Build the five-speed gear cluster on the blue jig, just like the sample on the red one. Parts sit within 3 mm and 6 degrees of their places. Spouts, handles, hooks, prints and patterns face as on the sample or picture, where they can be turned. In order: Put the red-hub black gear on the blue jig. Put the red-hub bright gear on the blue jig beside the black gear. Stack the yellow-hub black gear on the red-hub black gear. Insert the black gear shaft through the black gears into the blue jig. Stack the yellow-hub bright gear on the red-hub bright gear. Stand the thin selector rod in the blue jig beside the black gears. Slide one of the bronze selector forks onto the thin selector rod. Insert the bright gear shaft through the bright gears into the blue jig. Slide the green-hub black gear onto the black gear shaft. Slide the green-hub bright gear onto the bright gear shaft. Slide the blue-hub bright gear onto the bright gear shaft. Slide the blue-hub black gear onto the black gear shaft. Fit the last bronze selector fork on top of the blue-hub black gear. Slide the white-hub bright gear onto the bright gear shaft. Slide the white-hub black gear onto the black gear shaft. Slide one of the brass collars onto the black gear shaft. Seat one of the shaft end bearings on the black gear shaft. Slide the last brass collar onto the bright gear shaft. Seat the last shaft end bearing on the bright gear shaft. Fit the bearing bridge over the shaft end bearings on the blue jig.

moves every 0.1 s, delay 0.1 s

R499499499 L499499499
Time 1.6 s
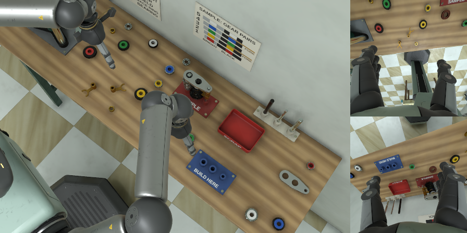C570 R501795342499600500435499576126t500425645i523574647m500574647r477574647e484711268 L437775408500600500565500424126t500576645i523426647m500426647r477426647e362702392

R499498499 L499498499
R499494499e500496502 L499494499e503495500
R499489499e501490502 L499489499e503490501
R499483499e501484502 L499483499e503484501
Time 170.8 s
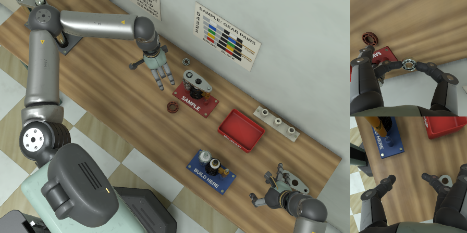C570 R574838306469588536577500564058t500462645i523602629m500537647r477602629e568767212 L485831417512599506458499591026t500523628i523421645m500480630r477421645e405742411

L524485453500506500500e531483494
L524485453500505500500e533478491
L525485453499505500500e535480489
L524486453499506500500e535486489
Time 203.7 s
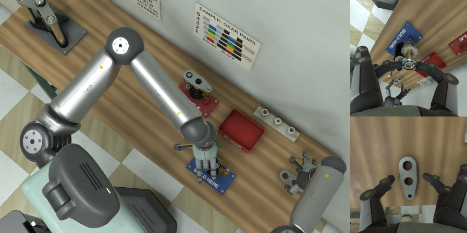C570 R607852317481597515561500579063t500459645i523602629m500540647r477602629e569758257 L526819332512599500500500600026t500524628i523411640m500480630r477422645e465722379

hold
hold
L499502500
L499505500
L499507500
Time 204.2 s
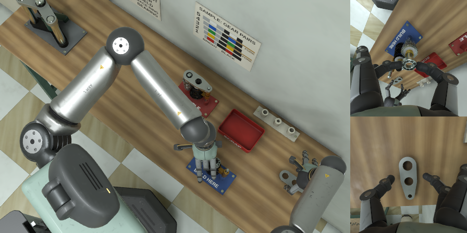C570 R607852317481597515561500579063t500459645i523602629m500540647r477602629e569758257 L526820332512599500500500600026t500524628i523411640m500480630r477422645e465723380

L499508500
L498507500
L498506500
hold
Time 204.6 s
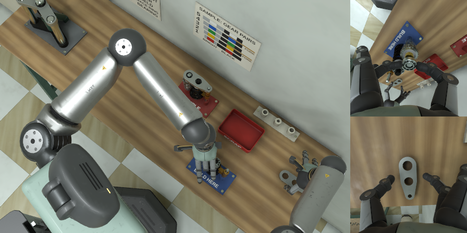C570 R607852317481597515561500579063t500459645i523602629m500540647r477602629e569758257 L526823332512599500500500600026t500524628i523411640m500480630r477422645e466725380

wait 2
Lt500495498m500508497
Lt500500501m500501500
Lt500501500m500499500
Lt500501500
Lt500501500
Lt500501500m500499500
Lt500505501i500499499m500495500r500498499
Lt500509500i500493495m500491500r500488494
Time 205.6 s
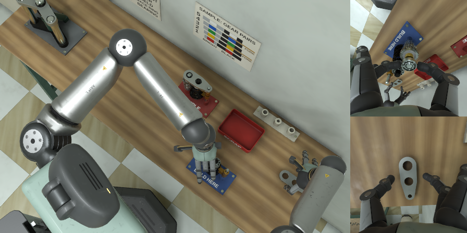C570 R607852317481597515561500579063t500459645i523602629m500540647r477602629e569758257 L526824332512599500500500600031t500526629i523411640m500478630r477422645e466725380

Lt500507500i500494496r500483491
Lt500503500i500489491m500496500
Lr500488491
Lt500499500i500493494
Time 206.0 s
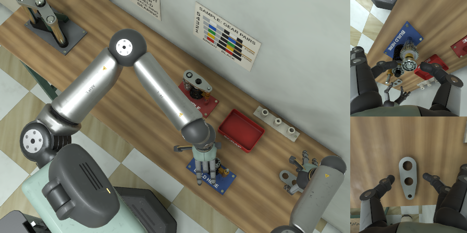C570 R607852317481597515561500579063t500459645i523602629m500540647r477602629e569758257 L526824332512599500500500600045t500532629i523403633m500470630r477404635e466725380

Li500495496r500494495
Lr500496496
hold
hold
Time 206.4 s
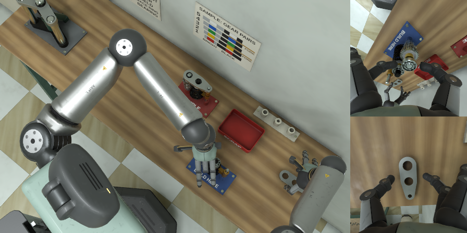C570 R607852317481597515561500579063t500459645i523602629m500540647r477602629e569758257 L526824332512599500500500600044t500532629i523397629m500470630r477399630e466725380

L499496500r500496496
L499489500r500496496
L498483500
L497481500
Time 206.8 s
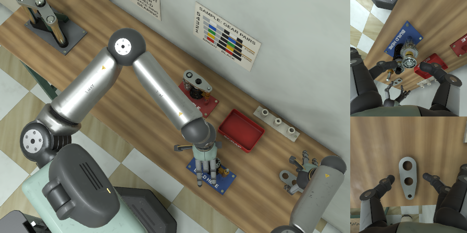C570 R607852317481597515561500579063t500459645i523602629m500540647r477602629e569758257 L526821332512599500500500600044t500532629i523398629m500470630r477401632e466724380

L496485500
L497492500
Lr500496496
hold
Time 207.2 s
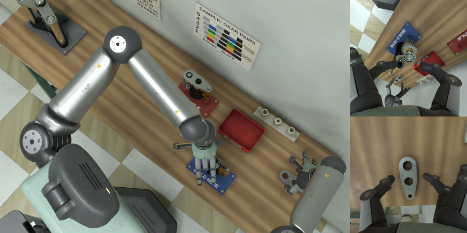C570 R607852317481597515561500579063t500459645i523602629m500540647r477602629e569758257 L525816332512599500500500600044t500532629i523398629m500470630r477402633e464721380

L499500500
hold
Lt500500506m500506503r500498498
Lt500486504
Lt500487504m500506503
Lt500484502m500506503
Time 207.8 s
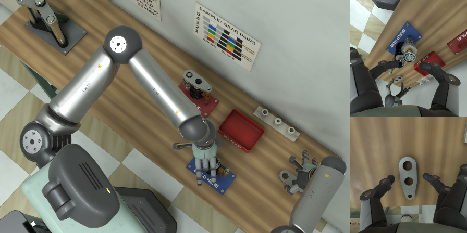C570 R607852317481597515561500579063t500459645i523602629m500540647r477602629e569758257 L525816332512599500500500600035t500527633i523398629m500474633r477403634e464721380

Lt500484500m500507503
Lt500486500m500507503
Lt500491500m500507502
Lt500495501m500507502
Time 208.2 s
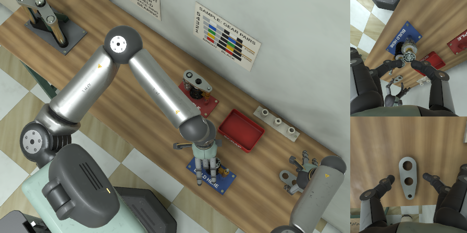C570 R607852317481597515561500579063t500459645i523602629m500540647r477602629e569758257 L525816332512599500500500600011t500510634i523398629m500481637r477404635e464721380

Lt500499502m500507502
Lt500500502m500507502
Lt500501502m500507501
Lt500501502m500504502
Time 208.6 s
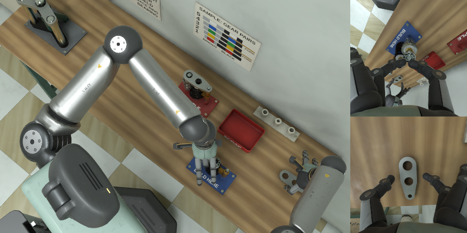C570 R607852317481597515561500579063t500459645i523602629m500540647r477602629e569758257 L525816332512599500500500600002t500508636i523398629m500488639r477404635e464721380

Lt500501502m500500503
Lt500502503m500498503
Lt500504504m500497504
L499501500t500505504m500496503
Lt500505503m500496503
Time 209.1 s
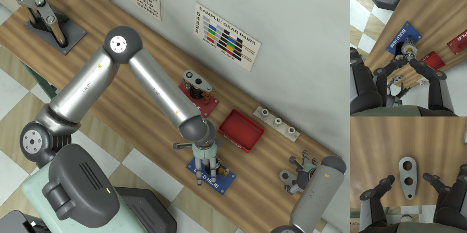C570 R607852317481597515561500579063t500459645i523602629m500540647r477602629e569758257 L525816332512599500500500600005t500512641i523398629m500489643r477404635e464721380

L499502500t500503502m500497502
L498503500
L498504500t500501501
L498506500m500498502
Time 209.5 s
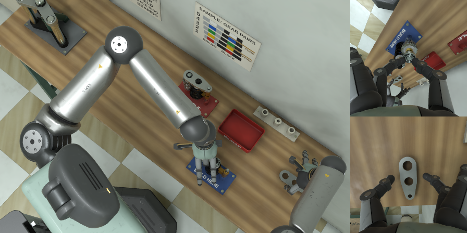C570 R607852317481597515561500579063t500459645i523602629m500540647r477602629e569758257 L525817332512599500500500600012t500516644i523398629m500486646r477404635e464722380

L498508501
L498511501m500497503
L498512501t500501502
L498512501m500496503
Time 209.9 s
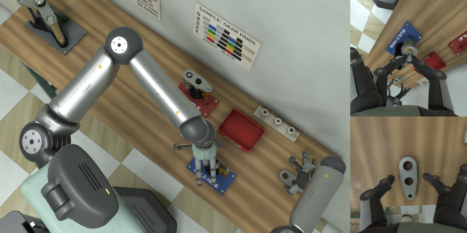C570 R607852317481597515561500579063t500459645i523602629m500540647r477602629e569758257 L525818332513599500500500600012t500516644i523398629m500486646r477404635e465723380

L498512501m500495503
L497513500t500502502m500495502
L497513500
L497513501t500501499m500499499r500499500
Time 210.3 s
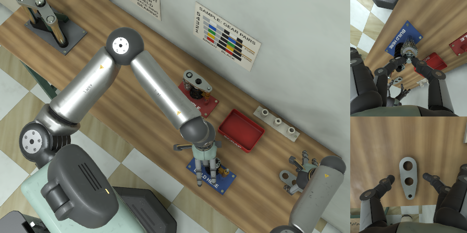C570 R607852317481597515561500579063t500459645i523602629m500540647r477602629e569758257 L525820332513599499500501600012t500516645i523398629m500486647r477404635e465724380

L497513502501500501500m500498500
L497512501t500500498m500498502e504503498
Lm500499503
Lt500498499m500503502
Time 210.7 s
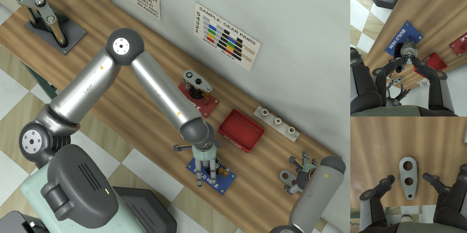C570 R607852317481597515561500579063t500459645i523602629m500540647r477602629e569758257 L526821332513599500500500600013t500517644i523398629m500486644r477404635e466724380

Lt500496500m500504502
L497512502
L497513502
Lt500498501m500496503
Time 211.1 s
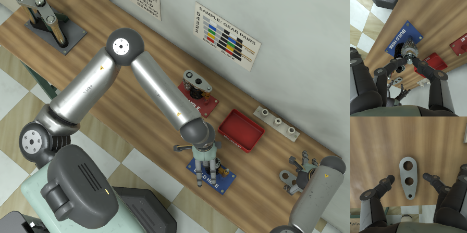C570 R607852317481597515561500579063t500459645i523602629m500540647r477602629e569758257 L526821332513599500500500600011t500518644i523398629m500489644r477403634e466723380

L497514502t500497502
Lt500496502
Lt500495502
R499500500t500502500m500498500 L497513500t500506502m500486503r500495495
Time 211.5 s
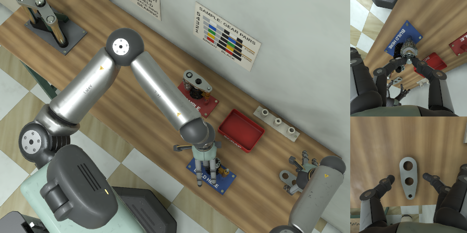C570 R607852317481597515561500579063t500459645i523602629m500540647r477602629e569758257 L526820332513599500500500600011t500516645i523398629m500487644r477403634e466723380

R499505500t500505500m500495500 L497505500t500514498i500503502m500494499r500499499
R500510500 L497495499t500503495i500506505m500511493r500505504
R499510499t500505500m500495500 L497488500t500497494i500506505m500518490r500506505
R497507499t500505500m500495500 L496483501t500492494i500506505m500516491r500506505
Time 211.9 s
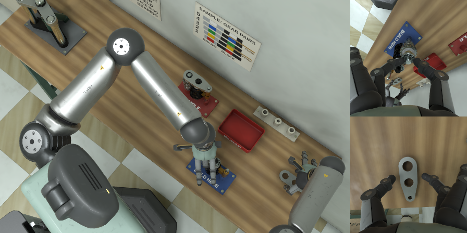C570 R607855317481597514561500579057t500462645i523602629m500536647r477602629e569760258 L525820332512599500500500600019t500521644i523401632m500485643r477402633e465723380

R497504499t500505500m500495500 L488491505t500515498i500495496m500482492r500492494
R497504500t500505500m500495500 L479499511t500514491m500474495
Rt500505500m500495500 L471508519t500516491m500474496r500493494
R498501500t500505500m500495500 L466512524r500497497e474504525
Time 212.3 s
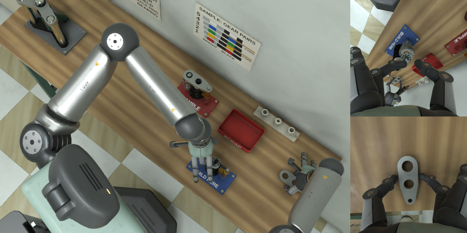C570 R607858317481597515561500579046t500467645i523602629m500530647r477602629e569761258 L520817336512599500500500600029t500526636i523399631m500479632r477400632e458722385

Rt500505500m500495500 L461510525t500505496r500497497e469503526
Rt500505500m500495500 L460506525m500497500e465503525
Rt500505499m500492498 L462503524t500502501r500496496
Rt500516495i500495504m500475491r500496504 L466502522
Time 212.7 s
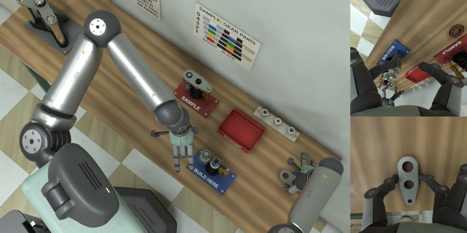C570 R607857317481597515561500579041t500470645i523602629m500528647r477602629e569761258 L506820345513599500500500600044t500532629i523398630m500470630r477400632e448722394

Rt500527490i500494505m500461482r500494505 L474500516t500501500r500497497
R498500500t500530488i500494505m500458479r500494505 L482500511t500500499
R499494500t500530488i500494505m500458479r500494505 L491500505
R498485500t500527490i500494505m500461482r500494505 Lr500497498
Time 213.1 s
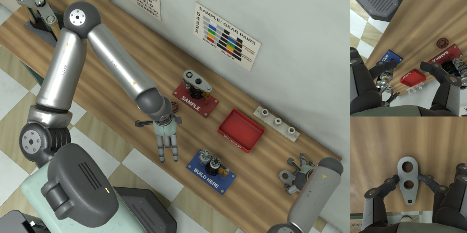C570 R607858317481597514561501579037t500471645i523597633m500526646r477597634e569761258 L494821353513599500500500600046t500533629i523398630m500469630r477400632e435724400

R495471500t500521493i500493505m500469488r500493505
R489459500t500515496i500493504m500478493r500493505 Lr500497497
R480454502t500517495i500493504m500475491e501470485
R471456504t500520494i500493504m500470489r500496502e499466485 Lr500499499
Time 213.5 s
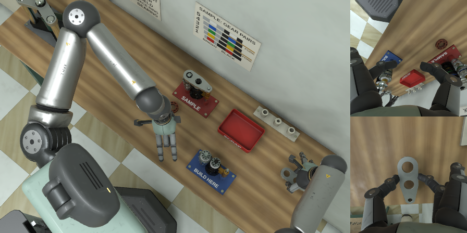C570 R604844318481597515561500579038t500471644i523588640m500526646r477590640e570752252 L494821353512599500500500600046t500533629i523398630m500469630r477398630e434724400

R463461505t500523493i500493504m500466486r500499501e498469484
R457466506t500525491i500494503m500462483r500499500e498477484
R453473506t500528489m500459480r500498501e498485487
R450476507t500529488i500497501m500457478r500498501e496482491
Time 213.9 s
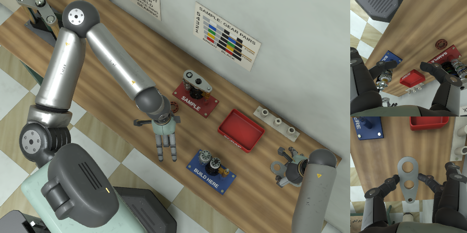C570 R590830320481597515561500579037t500472644i523582644m500526646r477587641e569742245 L493821353512599500500500600046t500533629i523398630m500469630r477397629e435724401

R448479508i500497501r500496502e496484494 L499499500
R447481508e497489499
R447483507
R448483508r500497501
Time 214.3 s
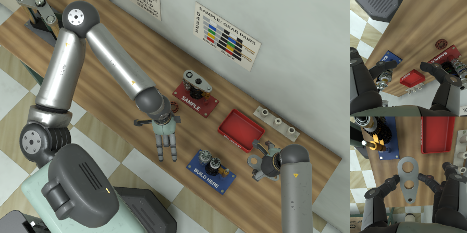C570 R568821324481597515561500579037t500472644i523578645m500526646r477583643e568736241 L493821353512599500500500600046t500533629i523398630m500469630r477397629e434724400

R447484508
R447486508r500497501
R448490507r500497501e497494514
R453495506e497495515
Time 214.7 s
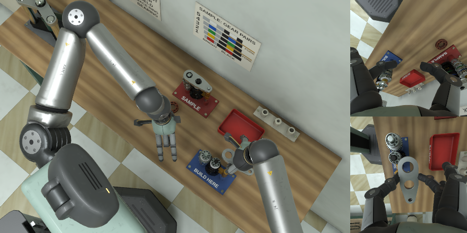C570 R546814327480597515561500579037t500472644i523578645m500526646r477580644e567733243 L494821353512599500500500600046t500533629i523398630m500469630r477397629e434724400

R466503505e498500515
R481509503
R491507501
hold
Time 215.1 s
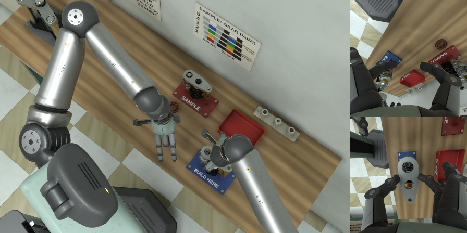C570 R530816330480597514561501579037t500472644i523578645m500526646r477578645e566733249 L493821353512599500500500600046t500533629i523398630m500469630r477397629e435724400

hold
hold
R499499499
hold
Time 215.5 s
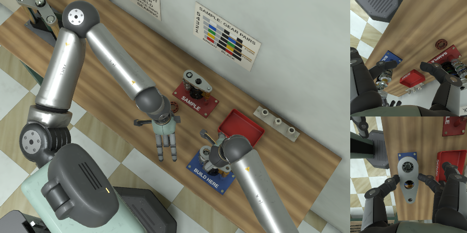C570 R530816329480597515561501579037t500472644i523578645m500526646r477578645e566733249 L493821353512599500500500600046t500533629i523398630m500469630r477397629e435724400

R500500499499500498500
R500501498496500495500
R499503498496499495500
R498506499498499497500
